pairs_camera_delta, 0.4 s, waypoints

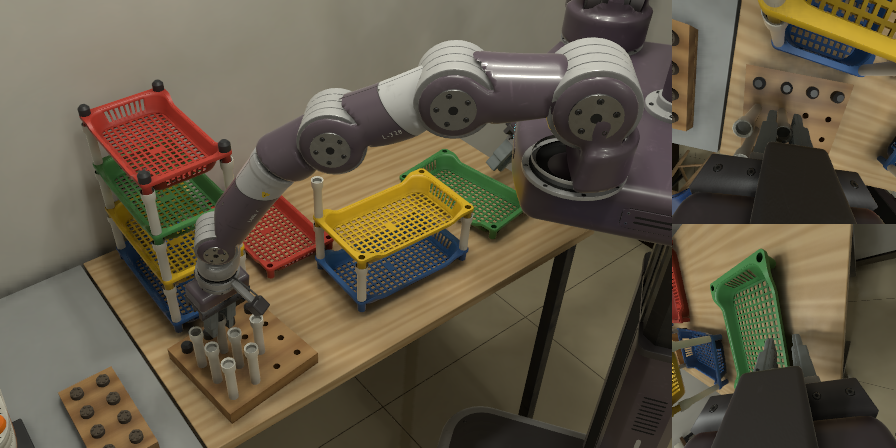R 367 -138 1688, -57 67 47, 63 -2 78, 25. L -202 170 1273, -10 67 74, 74 -44 50, 22. Base. Camera 1037, -2 -77 -64

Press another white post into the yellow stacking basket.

R: position x=+0 y=+0 z=+0 | L: position x=+0 y=-24 z=-19 rotation rx=+0.0 ry=+1.5 rz=+1.3 grip=-22 | base forward=+0 left=+0 turn_left=+0.0
